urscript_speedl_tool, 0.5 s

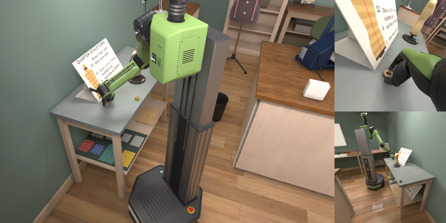R -343 1015 1287, -24 97 9, 28 -2 96, 12, tips 15 27 124, 15 65 125, 6 44 73, -10 40 64. Base. Camera 1811, 4 64 77, 100 -6 0

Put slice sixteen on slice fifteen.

speedl(in_tool([0.033, 0.010, -0.080, -0.11, 0.04, -0.10]), a=5)
rq_move(255)
set_thumb([-0.002, -0.013, 0.003])
set_index([-0.002, 0.010, 0.003])
set_middle([-0.001, 0.001, -0.009])
set_ring([0.000, 0.002, -0.007])
set_base([0.000, 0.000, 0.000])
